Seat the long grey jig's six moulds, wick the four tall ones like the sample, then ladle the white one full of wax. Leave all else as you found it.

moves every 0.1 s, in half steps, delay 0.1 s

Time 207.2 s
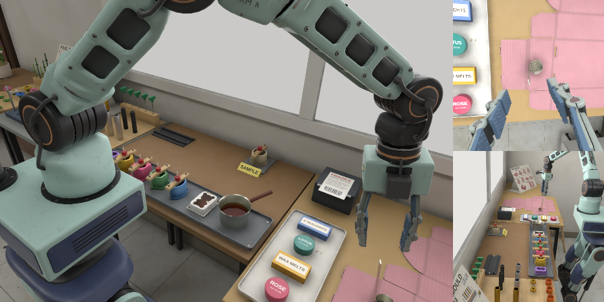C531 R579607354516599496595484472060e490497348

hold
hold
hold
hold
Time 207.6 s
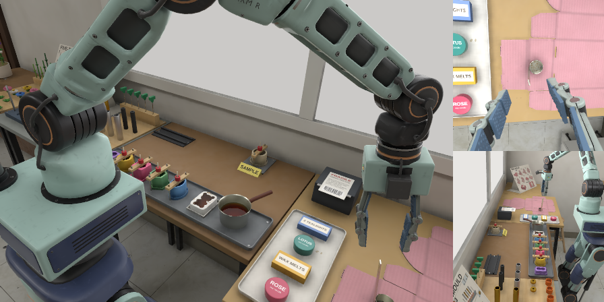C531 R579607354516599496595484472060e490497348

hold
hold
hold
hold
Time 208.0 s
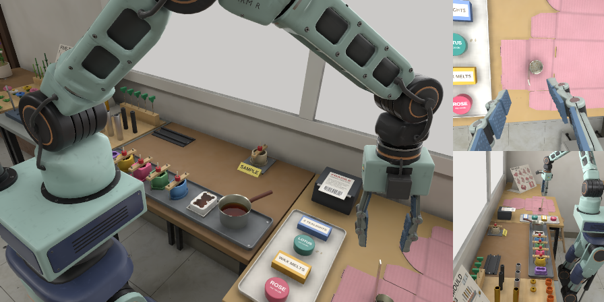C531 R579607354516599496595484472060e490497348

hold
hold
hold
hold
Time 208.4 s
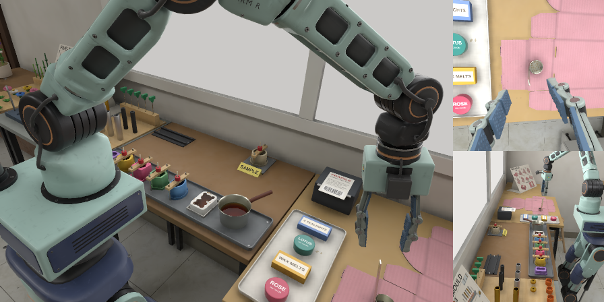C531 R579607354516599496595484472060e490497348

hold
hold
hold
hold
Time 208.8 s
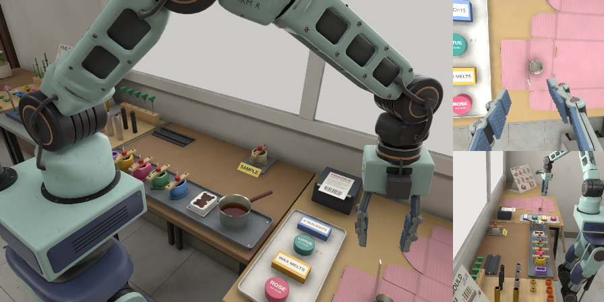C531 R579607354516599496595484472060e490497348

done
